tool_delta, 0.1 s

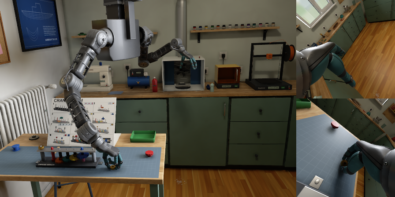R -204 642 1043, 0 100 0, 100 0 -9, 23, tips 15 26 124, 24 64 125, 7 65 125, -10 41 66. L 300 306 1902, 0 100 0, -81 0 58, 96, tips 15 12 123, 21 -106 124, 4 -106 125, -13 -107 122. Base. Camera 660, -1 28 96, 100 5 0

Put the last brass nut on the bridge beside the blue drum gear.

R500500500500500500482t502518495i499491497m499492497r500500497 B500500500
